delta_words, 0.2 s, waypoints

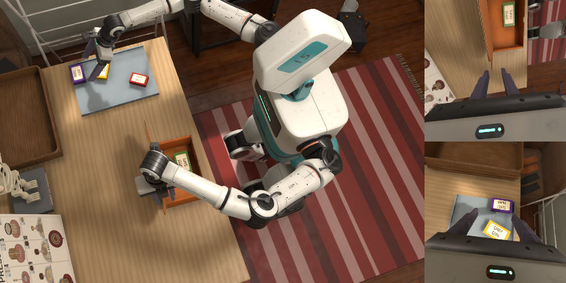R -434 1501 874, -52 84 -17, -30 1 95, 99. L -101 1328 311, 5 99 -10, 96 -1 29, 36. Base. Camera 1588, 3 93 35, 100 -4 0

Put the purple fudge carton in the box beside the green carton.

R left 24 down 2 away 15 tipleft 1 L right 0 tipaway 0 B500500500
